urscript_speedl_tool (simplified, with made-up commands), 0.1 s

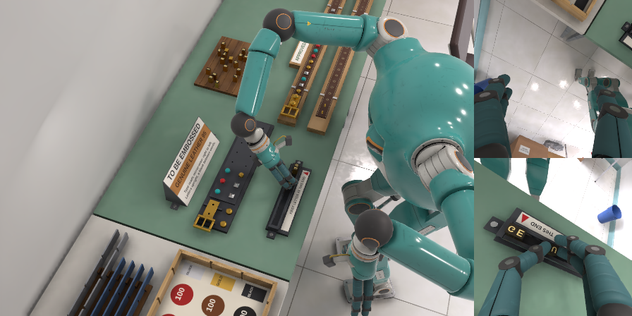R 157 1355 927, 59 75 -28, 8 -41 -91, 6, tips 0 -12 145, 12 10 146, -12 12 147. L 258 1160 523, 0 100 0, -9 0 100, 126, tips 0 75 145, 12 -74 147, -12 -74 147. Base. Camera 1394, 0 80 60, 100 0 0

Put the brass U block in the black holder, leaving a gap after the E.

right: speedl(in_tool([0.000, 0.000, 0.000, 0.00, 0.00, 0.00]), a=5)
right: rq_move(250)
right: set_thumb([0.000, 0.000, 0.000])
right: set_index([0.000, 0.000, 0.000])
right: set_middle([0.000, 0.016, 0.001])
left: speedl(in_tool([0.000, 0.000, 0.000, 0.00, 0.00, 0.00]), a=5)
left: rq_move(0)
left: set_thumb([0.000, 0.000, 0.000])
left: set_index([0.000, 0.000, 0.000])
left: set_middle([0.000, 0.000, 0.000])
set_base([0.000, 0.000, 0.00])
